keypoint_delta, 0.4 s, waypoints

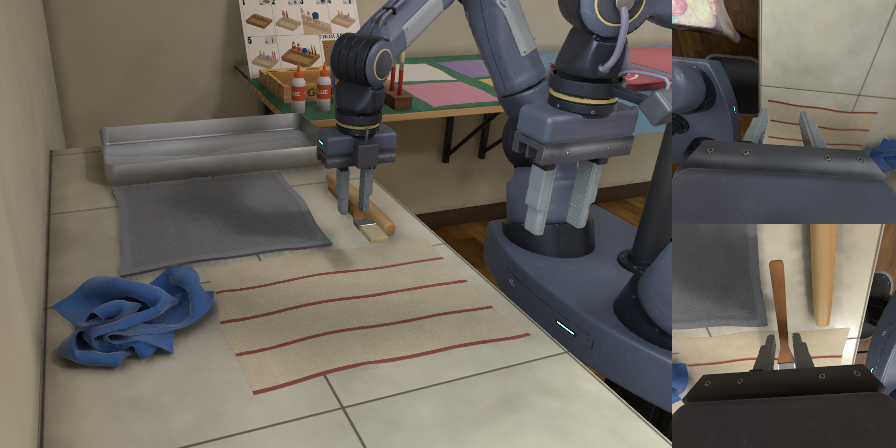R 41 408 898, 0 100 0, 94 0 35, 24. L 244 282 602, 0 100 0, -93 0 -37, 45. Base. Camera 480, 2 44 90, 100 -3 0

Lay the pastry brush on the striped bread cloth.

R541502383505500500493500497 L500500500
